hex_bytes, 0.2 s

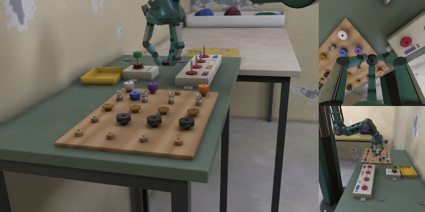R 13 197 898, 0 100 0, 100 0 9, 27, tips 0 -21 153, 19 11 152, -19 11 152. Base. Camera 292, -1 34 94, 100 4 0

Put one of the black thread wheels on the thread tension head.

9A297C7FF8167F38ACEB0800800800800800800800800800800800800
